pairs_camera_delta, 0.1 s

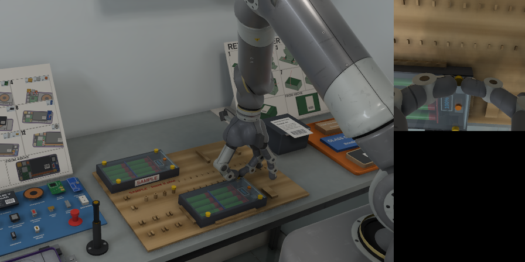R 109 118 1236, -9 88 47, 85 -18 50, 4, tips 0 -15 158, 30 95 176, 0 12 160, -30 95 176. Camera 720, 7 -88 -47

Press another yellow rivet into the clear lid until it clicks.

position x=+0 y=+4 z=+2 grip=-4 thumb thumb_x=+0 thumb_y=+19 thumb_z=-14 index index_x=+0 index_y=+3 index_z=-1 middle middle_x=+0 middle_y=-27 middle_z=-19 ring ring_x=+0 ring_y=+3 ring_z=-1
